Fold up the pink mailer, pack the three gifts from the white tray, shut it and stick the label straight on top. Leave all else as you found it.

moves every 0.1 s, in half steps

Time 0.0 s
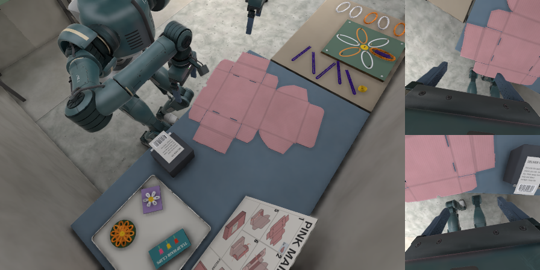C564 R480650369501600500459500409110e426607318 L547645446500600501458501409110e513600511

hold
R500494500 L500494500
R500480500e500482500 L500480500e500482500
R500464500e500464500 L500464500e500464500
R500456500e500456500 L500456500e500456500
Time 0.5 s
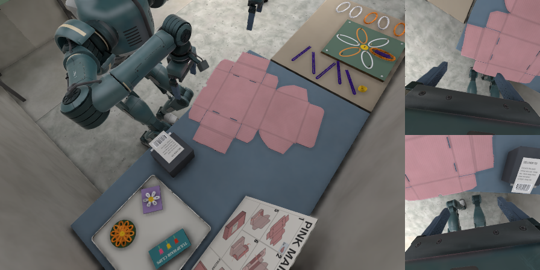C564 R480644369501600500459500409110e426603319 L547639446501600501458501409110e512596511

R500460500e500458500 L500460500e500458500
R500470500e500464500 L500470500e500464500
R500486500 L500486500
L500496500
hold
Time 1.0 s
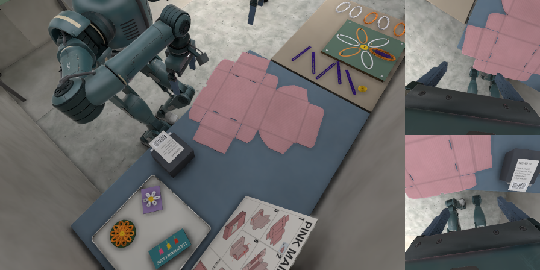C564 R480639369500600500459500409110e426596318 L547634446500600501458501409110e512589511

hold
hold
hold
B508499494
B522497484
B537494474
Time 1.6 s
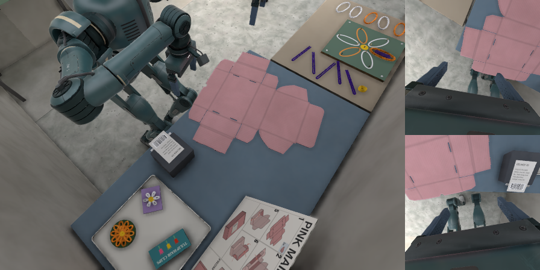C564 R482638366501600499457500410110e427596316 L550633441501600500456501410110e517589507

B548492467
B552492464
B549492465
B540494471
B527496480
